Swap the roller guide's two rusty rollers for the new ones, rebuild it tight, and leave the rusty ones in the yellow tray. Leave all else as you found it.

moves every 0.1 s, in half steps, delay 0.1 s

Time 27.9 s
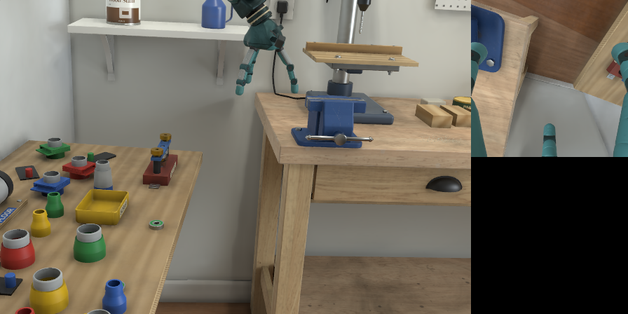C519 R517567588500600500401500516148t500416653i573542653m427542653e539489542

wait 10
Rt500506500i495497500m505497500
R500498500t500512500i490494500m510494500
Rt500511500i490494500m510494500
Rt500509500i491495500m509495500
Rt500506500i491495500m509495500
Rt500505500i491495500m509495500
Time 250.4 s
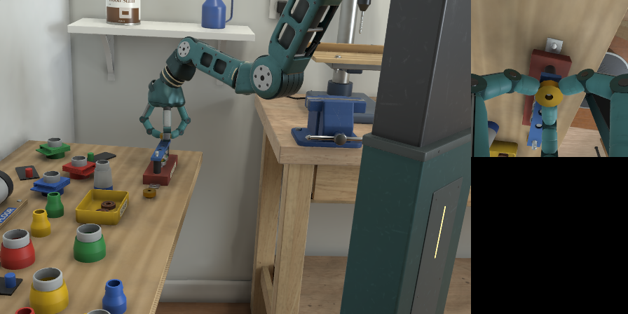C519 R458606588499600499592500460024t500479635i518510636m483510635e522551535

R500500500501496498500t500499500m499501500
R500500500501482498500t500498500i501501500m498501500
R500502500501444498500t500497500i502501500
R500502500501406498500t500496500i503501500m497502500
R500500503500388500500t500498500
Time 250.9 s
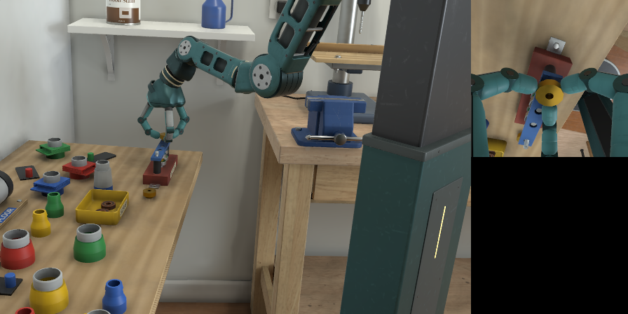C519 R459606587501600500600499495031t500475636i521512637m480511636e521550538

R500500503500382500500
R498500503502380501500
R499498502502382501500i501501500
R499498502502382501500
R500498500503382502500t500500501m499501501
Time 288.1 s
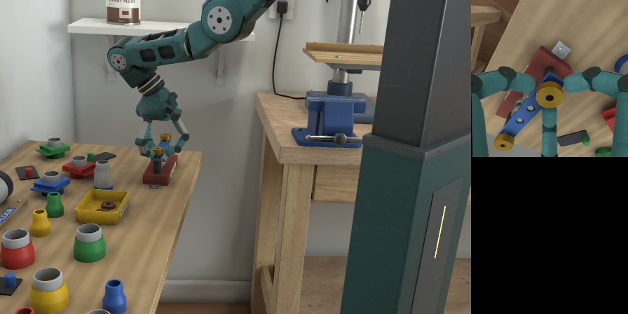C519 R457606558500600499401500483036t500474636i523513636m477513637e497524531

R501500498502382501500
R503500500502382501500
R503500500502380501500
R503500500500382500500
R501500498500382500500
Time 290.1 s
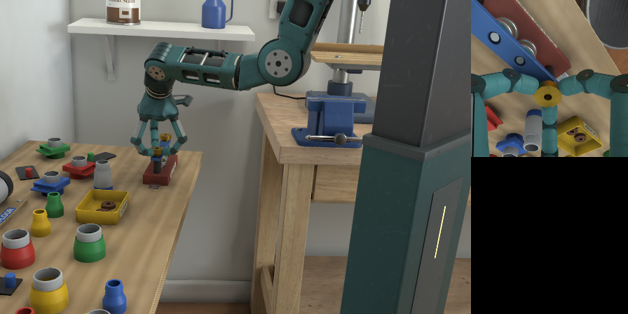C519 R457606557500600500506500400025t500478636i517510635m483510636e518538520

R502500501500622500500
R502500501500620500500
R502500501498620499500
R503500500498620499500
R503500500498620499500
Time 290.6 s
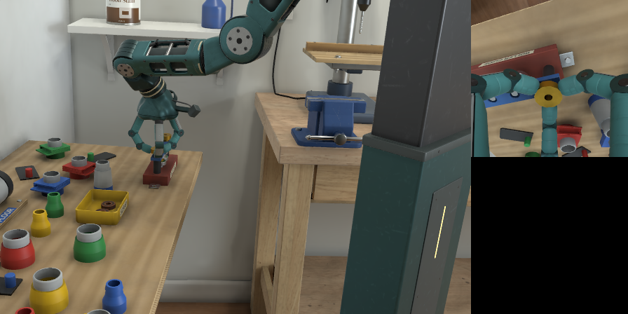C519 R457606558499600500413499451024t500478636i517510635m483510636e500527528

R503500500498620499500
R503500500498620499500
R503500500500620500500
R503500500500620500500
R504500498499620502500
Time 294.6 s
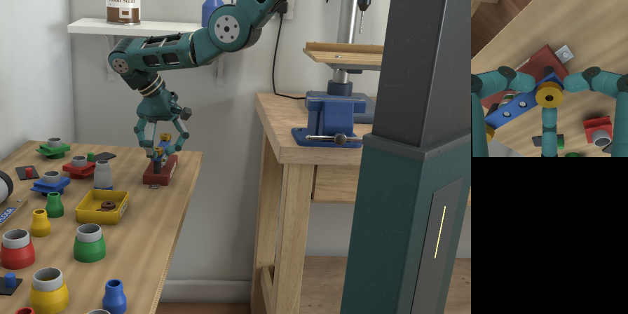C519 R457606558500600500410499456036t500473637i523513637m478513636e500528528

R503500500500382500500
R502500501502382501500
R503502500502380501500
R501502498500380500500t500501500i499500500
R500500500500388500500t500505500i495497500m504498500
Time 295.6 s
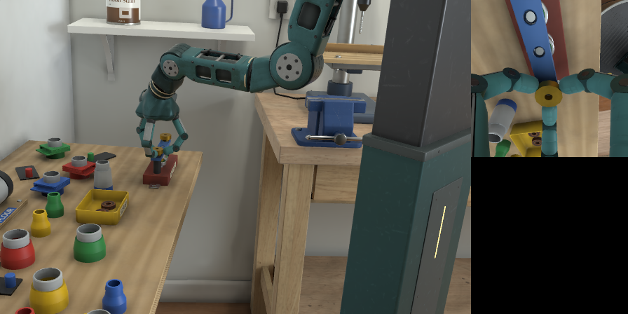C519 R457606558500600500573500432027t500477637i518510637m481511637e530542518

Rt500507497i492495494m508496495
Rt500508496i490494493m510494494
R500500500500512500500
R501498498500548500500t500505497i492495495m506496496
R501498498500584500500t500504498i494496496m505497497
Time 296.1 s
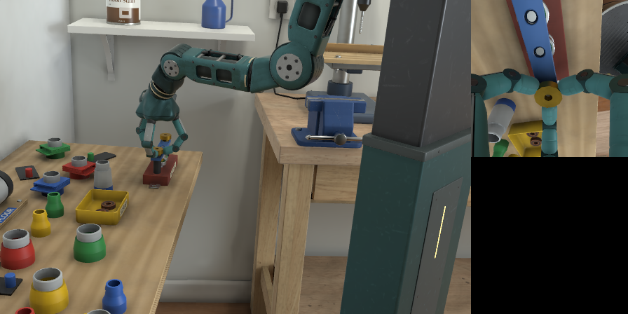C519 R457606558500600500568500427024t500478636i517510636m483510635e529541518

R500500500501606498500i493496496m506496496
R500498500501616498500t500506497i493495495
R500498500500620500500i492495495m508495495
R500500500500620500500t500507496i491494494m509494494
R500500500500620500500i491494494m509494494
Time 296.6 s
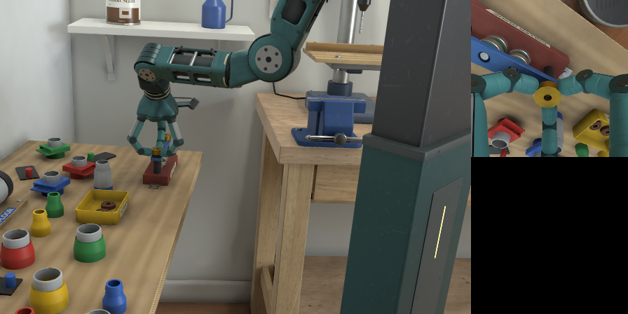C519 R457606557500600500475500403025t500478636i517510636m482510636e513536521

R500498500498620499500i491494494m509494494
R502498501498620499500
R502498501498620499500
R502498501500620500500
R503498502500620500500
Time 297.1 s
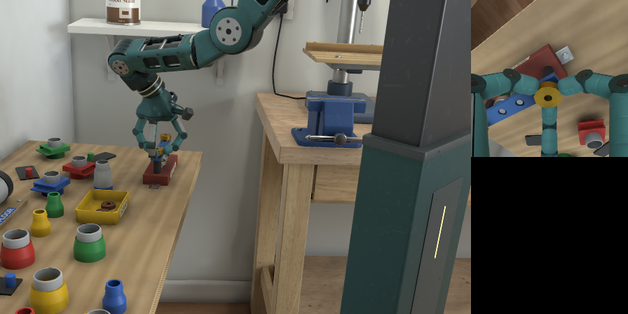C519 R457606557500600500402500479024t500478636i516510636m482510636e496524532

R504498501498620499500
R504498501498622499500
R504498501500622500500
R504500501500620503500
R503500500500620503500
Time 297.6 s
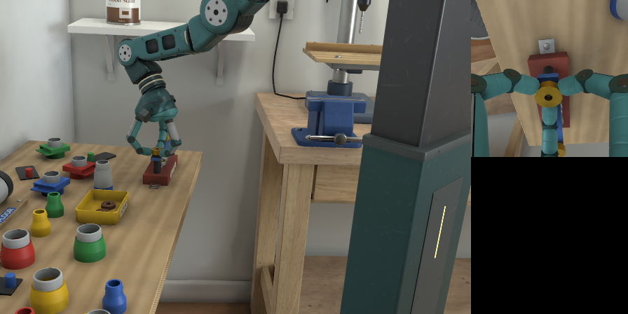C519 R457606558501600501438500578024t500479636i517510636m482510636e499523540

R504500498499622502500
R504500498499622502500
R504500498500620503500
R504500498502620501500
R502498497502622501500
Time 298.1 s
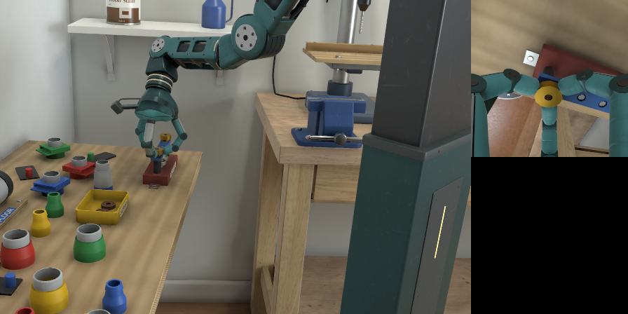C519 R457606558501600500531500595024t500479636i517510636m483510635e513533536

R502500497503622502500
R502500497503620502500
R502498497503612502500
R501498498503604502500
R500498497503582502500t500504498i494496496m505496496
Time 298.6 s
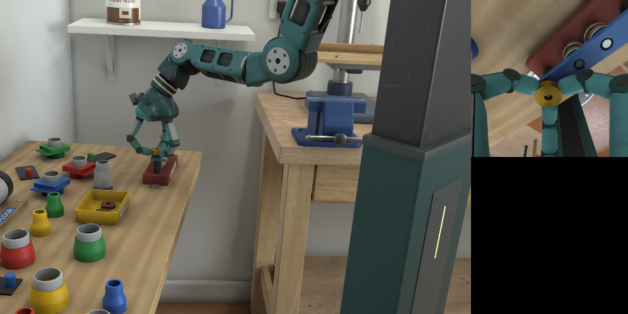C519 R457606558501600499600499507024t500478636i517510636m483510635e529541522

R498498499503542502500t500501500i499499500m501499500
R498498499503508502500t500499500i501500500m499500500
R500498500503494502500t500498500m499501500
R500500500502478501500t500498499i501501499m498501499
R500500500500444500500t500498499i502501499m498501499
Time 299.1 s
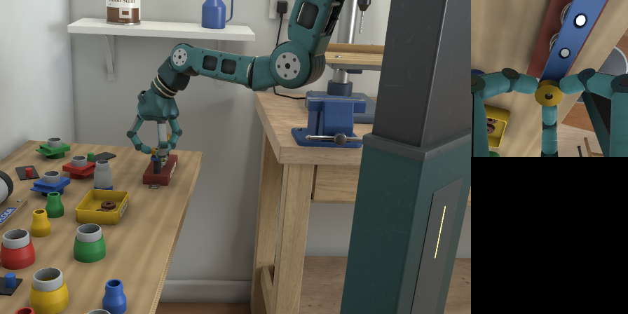C519 R457606558500600499599500483028t500476636i519511637m482511636e530541521

R500500500500412500500t500497500i503502500m497502500
R499498502502394501500
R498500503502386501500t500499500
R498500503500382500500i500500499
R499498502500380500500t500501500i501501500
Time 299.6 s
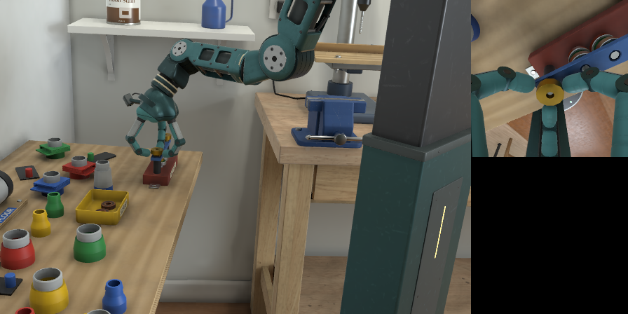C519 R457606557500600501583499556034t500473636i522513636m479512636e524539528

R500498500500382500500m499501501
R500500500498382499500t500500501
R500500500498380499500
R497498500500380500500
R498498499500382500500
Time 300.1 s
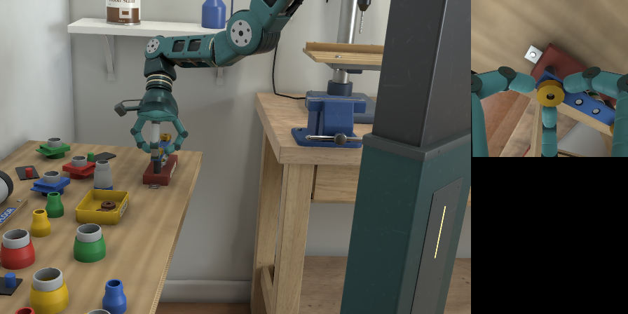C519 R457606558500600500477500597036t500474636i523513636m478513636e503526540

R498498499501382498500
R500500497501382498500
R500500497500382500500
R500500500500380500500
R500500500501380498500
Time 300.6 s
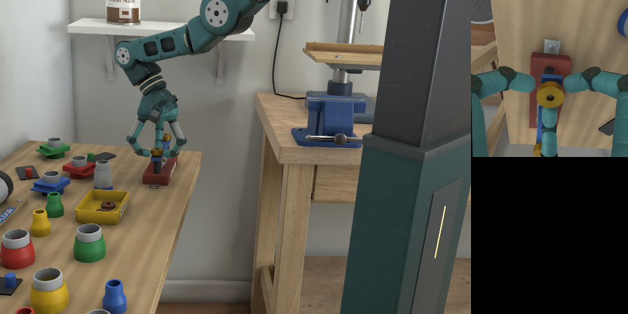C519 R457606558499600500403499524036t500473636i523513636m478513636e495522535

R500500500501382498500
R501500498500382500500
R501500498500382500500
R503500500502380501500
R503500500502382501500
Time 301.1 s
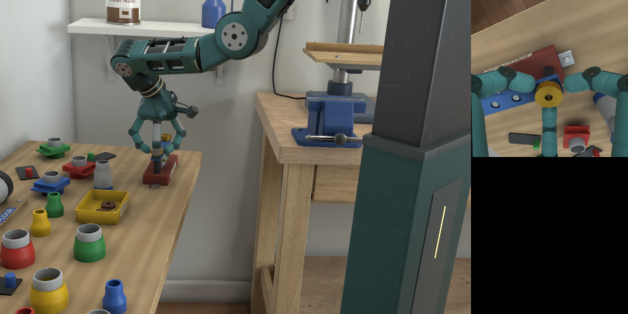C519 R457606558500600499426499432036t500473636i523513636m478513636e504531525

R503500500500382500500
R501500498500382500500
R503500500502382501500t500503500i498499500m502499500
R502502501502388501500t500505500i496498500m504498500
R500500500499396502500t500505500
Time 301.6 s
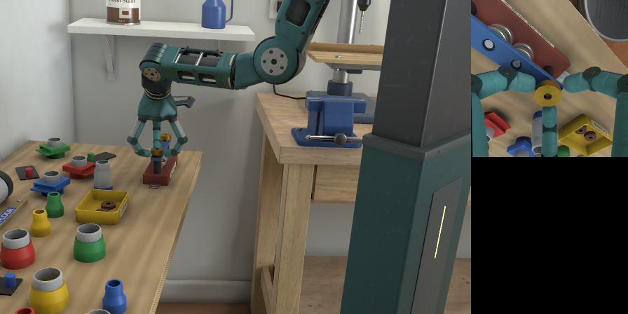C519 R457606557501600500526499404035t500474636i522513636m478513636e523540519

R499500502500422503500t500499500i496498500m504497500
R500500503502462501500i496498500m504497500
Rt500500499i499500500m501500500
R500500500t500504498i497498497m504498497
Rt500505497i495497496m506497495
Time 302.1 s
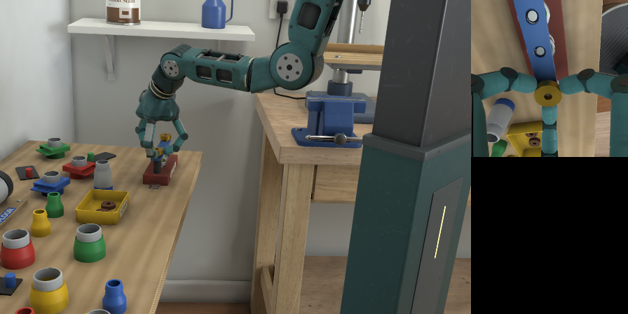C519 R457606558500600500573500432028t500476636i518511637m482511637e530542518

R500500500499522502500t500508496i491495493m510494493
R500500500499560502500t500512493i485491489m515491488
R500498500500588500500t500515491i481489486m519489485
R500498500501604498500t500515490i481489485m520489484
R500498500500612500500t500517489i479488483m522487482
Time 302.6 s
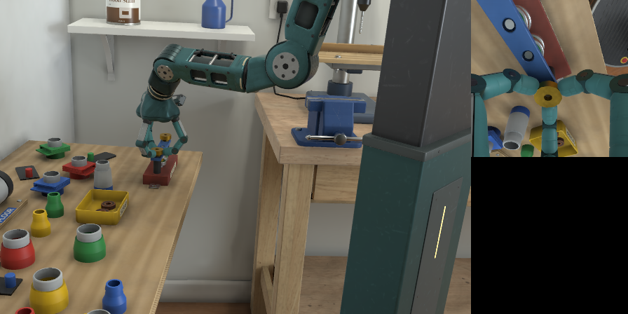C519 R457606557500600500535500406023t500479635i516509634m483510635e523540519

R500498500500614500500t500519487i477487480m524486479
R502496501500612500500m524486478
R502496501498612499500
R502496501498612499500i477487480
R502496501498612499500
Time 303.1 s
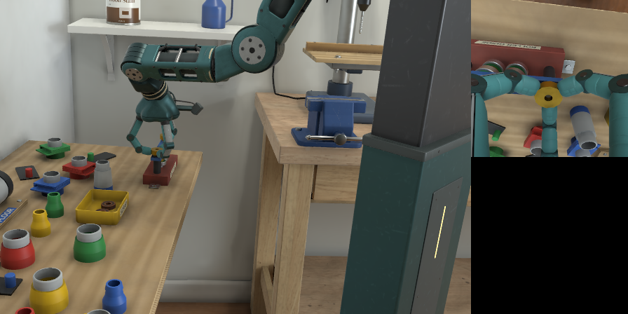C519 R457607558500600500437500422022t500480635i516509634m483510635e505532525

R502496501500614500500
R503496500500614500500
R503496500499612502500
R503496500497612500500
R503496500497614500500
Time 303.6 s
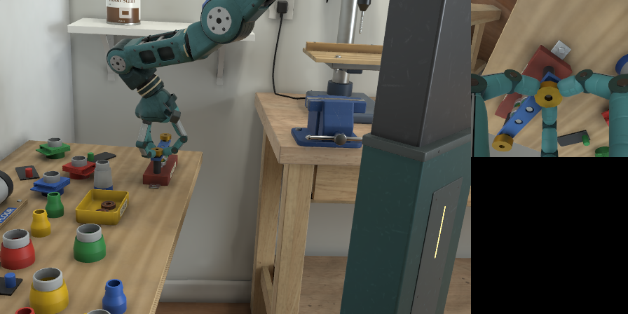C519 R457607558500600501400500504022t500480635i516509634m483510635e495522533

R503496500499614502500
R503496500499612502500
R503496500499612502500
R503496500500614503500
R504496498500616503500
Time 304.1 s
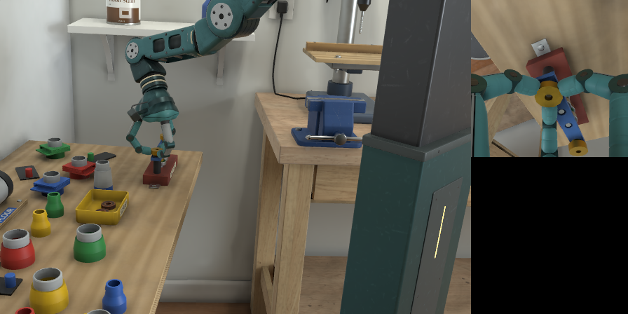C519 R457607558501600500461500592023t500479635i516509634m483510635e503525540

R502496497500614503500
R502498497500616503500
R501498498500616503500
R501498498500618503500t500518486i476487480m524487479
R500498497502612504500
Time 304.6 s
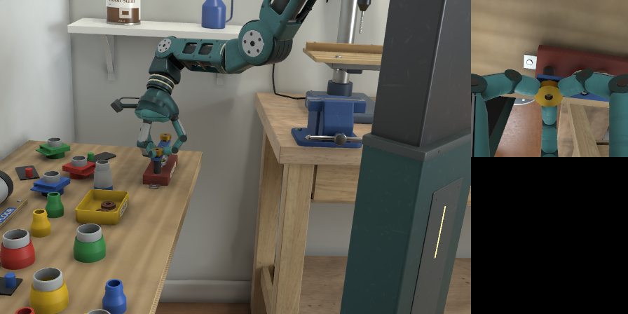C519 R458606558502600499559499581022t500479635i517510635m485509634e520536531

R500498497502596504500i476487480m523488480
R500496497500582503500
R494496501503576502500t500520485i476487480m521489482
R495496504503576502500
R497498500502574501500i475487479m522488481
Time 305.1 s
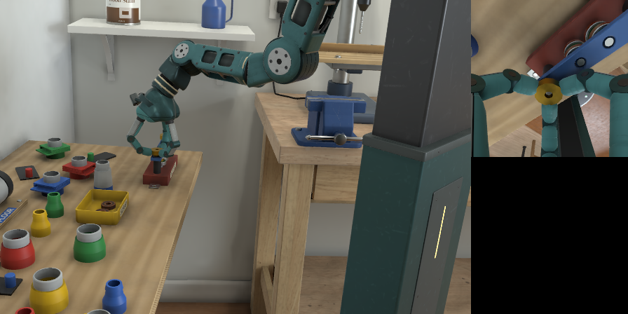C519 R457606558501600500599499515022t500479634i517510635m485509635e529541522

R499498502502566501500
R496496505502540501500m521489482
hold
Ri474485478m521489482
Rm522489481
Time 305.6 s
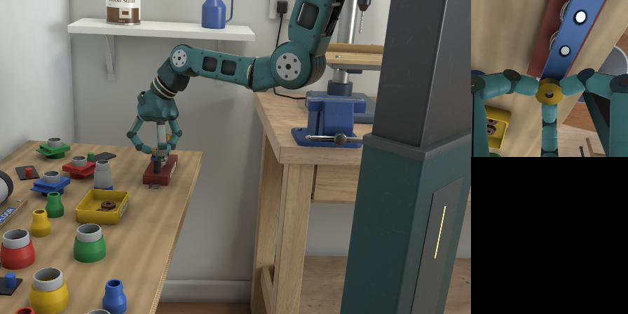C519 R457606557500600500598500479022t500479634i518510635m486508635e531542520

Rt500513492i482490487m516492489
Rt500503498i495497498m505497498
R500498503500498500500t500499500i500500501m501500500
Rt500499500i501501500m500500499
Rt500499499i501501499m500500499
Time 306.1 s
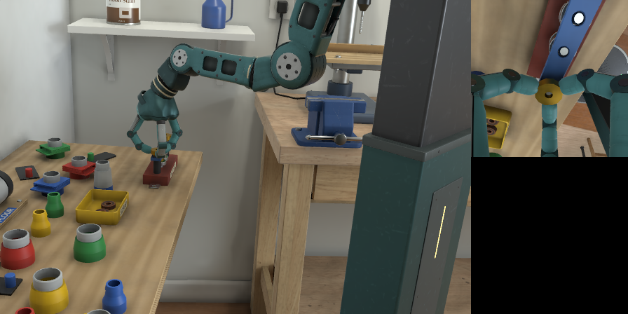C519 R457606557500600500598500479025t500477635i518511637m484510636e531542520

Rt500498499i502501499m500500499
Rt500495500i505503500m494503500
Rt500495501m493504500
R500498500t500498501m493504500
R500492500t500500501m497502500
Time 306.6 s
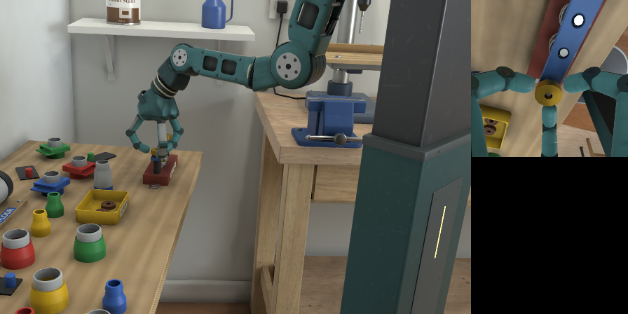C519 R457606558500600500598500479038t500472635i523513636m477513636e531542520

R500480500
R501466498m501500501
R505454496t500496500i503502500m497502500
R516448492t500493504i508505506m492504506
R528446486t500490508i509505508m491505508
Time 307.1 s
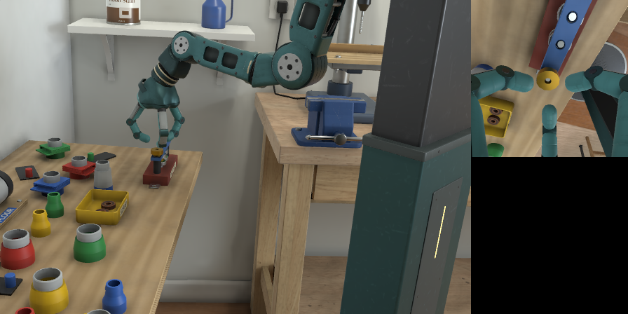C519 R459596557500600500598500479045t500469637i527515638m473516637e532542519

R535444483
R532446484
R525458486
R516472492
R508486496
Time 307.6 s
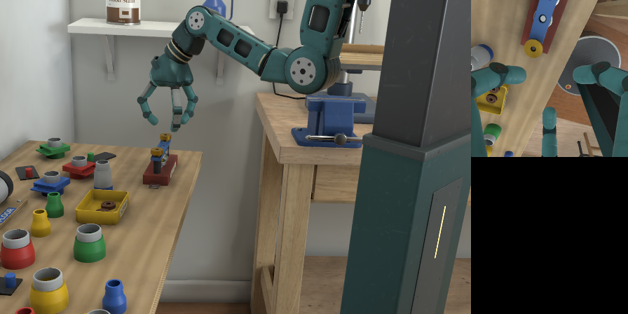C519 R466585553500600500598500479060t500462644i533519644m466519644e537543516

hold
hold
hold
hold
hold
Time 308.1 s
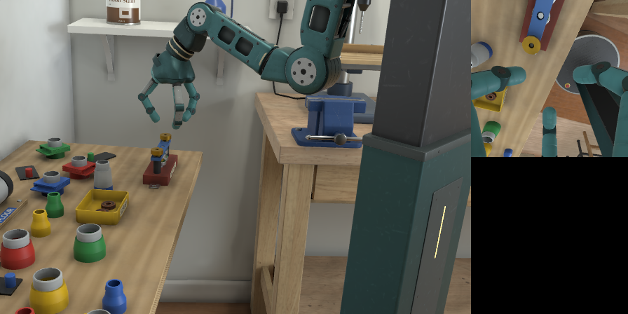C519 R466583553500600500598500479060t500462644i533519644m466519644e538543516

hold
hold
hold
hold
hold
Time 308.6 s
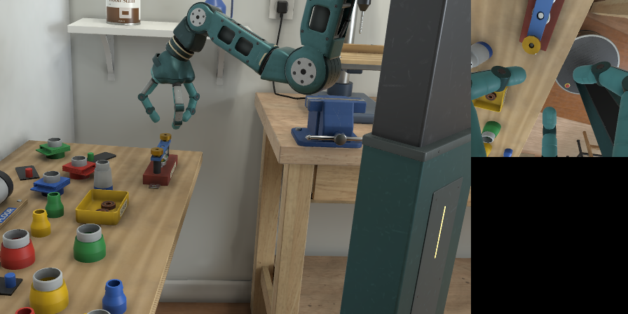C519 R466583553500600500598500479060t500462644i533519644m466519644e538543516

done
